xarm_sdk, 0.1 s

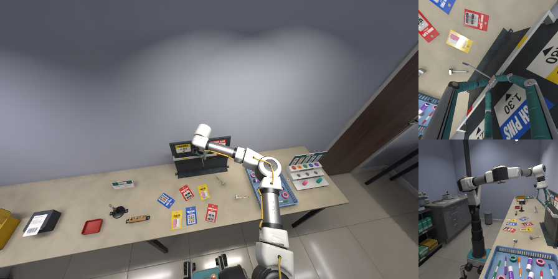R 713 -74 262, 21 0 -98, 97 9 21, 28, tips 0 -7 200, 24 13 199, -24 14 200. Base. Camera 68 -17 1101, 69 -11 -72, -15 -99 0
arm.set_servo_cartesian([712.7, -73.9, 262.1, 167.8, 1.2, 95.2])
arm.set_gripper_position(137)
arm.move_thumb(0.0, -6.9, 199.6)
arm.move_index(23.7, 13.1, 199.5)
arm.move_middle(-23.8, 13.7, 199.6)
base.move(0.0, 0.0, 0.0)

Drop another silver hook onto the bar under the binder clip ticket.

arm.set_servo_cartesian([687.0, -102.8, 261.6, 172.3, 5.6, 120.5])
arm.set_gripper_position(134)
arm.move_thumb(0.0, -6.7, 199.5)
arm.move_index(23.3, 13.0, 199.4)
arm.move_middle(-24.1, 13.4, 199.5)
base.move(0.0, -0.2, 0.0)
